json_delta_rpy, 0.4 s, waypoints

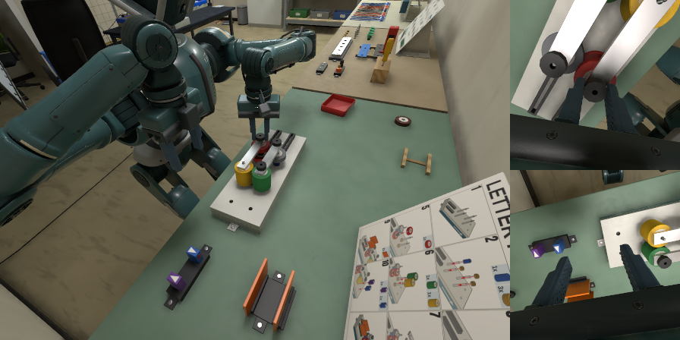R 289 -265 242, 0 1 -100, -1 100 1, 62. L 336 -20 136, 0 0 -100, -93 -37 0, 26. Base. Camera 587 -521 542, -34 63 -70, 90 44 -5

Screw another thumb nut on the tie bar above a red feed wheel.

{"right": {"position": {"x": 0.1, "y": 0.4, "z": 0.2}}, "left": {"position": {"x": 0.6, "y": 0.7, "z": -1.0}, "rotation": {"roll": 0.2, "pitch": -0.1, "yaw": -53.9}, "grip": 0.00}, "base": {"forward": 0.0, "left": 0.2, "turn_left": 0.0}}
